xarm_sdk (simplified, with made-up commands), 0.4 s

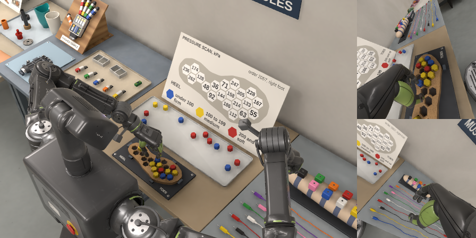R 422 -332 359, -18 3 -98, 98 -2 -18, 38, tips 15 21 124, 24 73 125, 6 73 125, -10 40 66, -21 39 59. L 400 181 45, 1 -2 -100, -49 87 -2, 16, tips 15 -23 125, 16 -65 124, 6 -43 74, -10 -40 66, -22 -40 59. Base. Camera -285 -708 1373, 48 51 -71, 70 -71 -4
right.set_servo_cartesian([422.3, -332.5, 359.3, -169.5, -1.5, 88.5])
right.set_gripper_position(334)
right.move_thumb(15.0, 20.7, 124.1)
right.move_index(23.7, 73.3, 125.2)
right.move_middle(6.3, 73.4, 125.4)
right.move_ring(-9.6, 40.0, 65.6)
right.move_little(-21.2, 38.8, 59.3)
left.set_servo_cartesian([399.7, 181.1, 45.1, -178.9, -0.1, -150.9])
left.set_gripper_position(144)
left.move_thumb(15.2, -23.1, 124.8)
left.move_index(16.0, -65.4, 124.1)
left.move_middle(6.4, -43.3, 73.9)
left.move_ring(-10.3, -40.0, 66.1)
left.move_little(-21.7, -39.6, 59.3)
base.move(0.0, 0.0, 0.0)

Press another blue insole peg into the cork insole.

right.set_servo_cartesian([424.1, -331.6, 359.1, -169.5, -1.5, 88.5])
right.set_gripper_position(333)
right.move_thumb(15.0, 20.8, 124.1)
right.move_index(23.5, 73.9, 125.0)
right.move_middle(6.2, 73.5, 125.1)
right.move_ring(-9.6, 40.3, 65.3)
right.move_little(-21.0, 38.9, 59.0)
left.set_servo_cartesian([401.0, 185.5, 51.4, -180.3, -0.6, -150.1])
left.set_gripper_position(193)
left.move_thumb(15.7, -22.5, 124.8)
left.move_index(15.0, -77.3, 126.2)
left.move_middle(6.3, -43.7, 73.5)
left.move_ring(-10.4, -40.0, 66.3)
left.move_little(-21.3, -39.6, 58.5)
